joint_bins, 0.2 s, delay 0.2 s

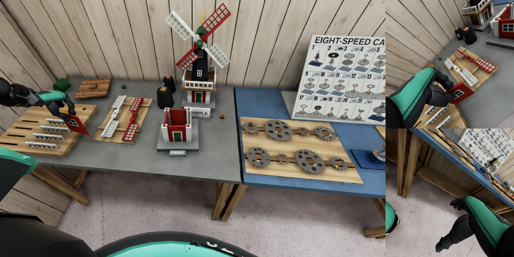R joints -48 -1 46 108 68 -50 -64, 116 -449 796, 1 1 -100, 100 0 1, 96, tips 15 -12 123, 21 106 124, 4 106 125, -13 107 122, -28 104 102. L joints 62 102 -89 90 114 -28 -26, 370 597 1003, 0 0 -100, -100 -1 0, 1, tips 15 -39 124, 23 -55 126, 7 -54 125, -10 -43 56, -22 -41 51. Torso joints 399. Base. Head 17 49. Camera 80 22 1455, 62 20 -76, 30 -96 0

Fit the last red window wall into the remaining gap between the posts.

128 128 128 127 129 128 127 255 128 128 128 128 128 128 128 128 128 128 128 128 128 128 128 128 129 128 129 127 128 129 1 128 128 128 128 128 128 128 128 128 128 128 128 128 128 128 128 125 105 124 128 128
